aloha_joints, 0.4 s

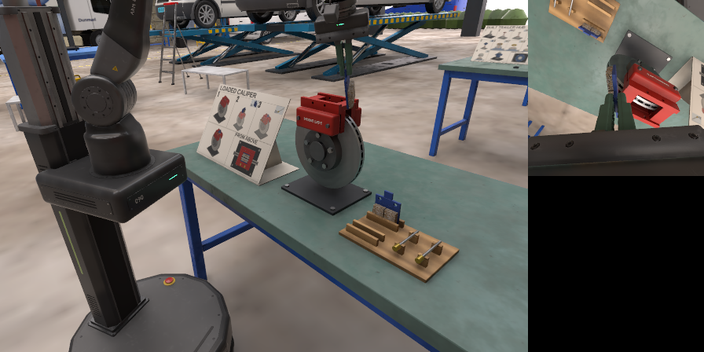R joints -28 33 68 10 67 -72, 586 242 390, 10 23 -97, -99 -11 -13, 5. Torso joints 491. Camera 756 -570 515, -39 81 -44, 91 42 -4
[-0.483, 0.577, 1.195, 0.166, 1.176, -1.262, 0.04, 0.491]

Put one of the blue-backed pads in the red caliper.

[-0.631, 0.567, 1.165, 0.061, 1.318, -1.693, 0.00, 0.491]
